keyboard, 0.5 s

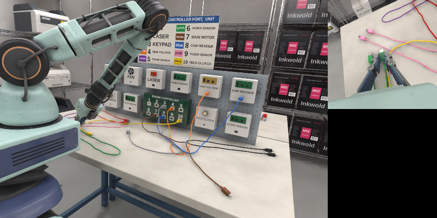R -389 341 948, -54 70 46, 65 0 76, 15. Base. Camera 369, 2 24 97, 100 -7 0

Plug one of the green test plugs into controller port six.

> d38 r63 w9 k3 e12 l3 x15
